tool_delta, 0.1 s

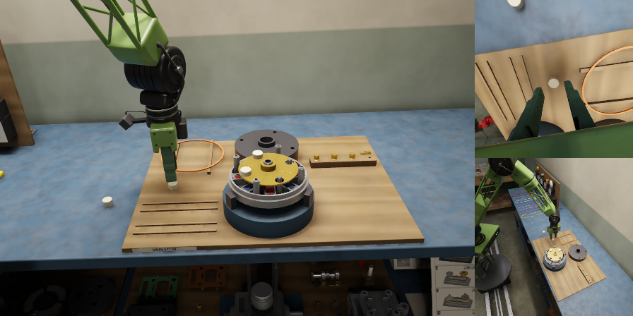R -164 487 754, 0 100 0, -11 0 99, 37. Base. Camera 538, -2 51 86, 100 4 0

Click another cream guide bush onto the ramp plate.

R499500505500500500500 B500500500
